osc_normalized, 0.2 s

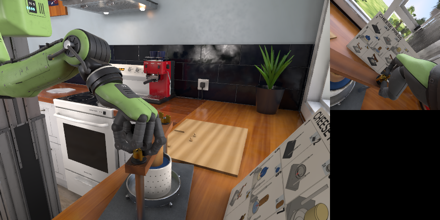R 628 -313 184, 4 -18 -98, 98 -18 8, 10, tips 18 29 107, 18 62 108, 6 45 63, -10 43 56. Base. Camera 760 -613 373, -25 92 -29, 97 26 1

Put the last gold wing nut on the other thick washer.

[-0.001, 0.004, 0.043, 0.002, 0.005, -0.007, 0.65, -0.002, -0.029, -0.001, -0.003, 0.034, -0.001, 0.000, -0.003, 0.010, 0.000, -0.003, 0.006, 0.000, 0.000, 0.000]
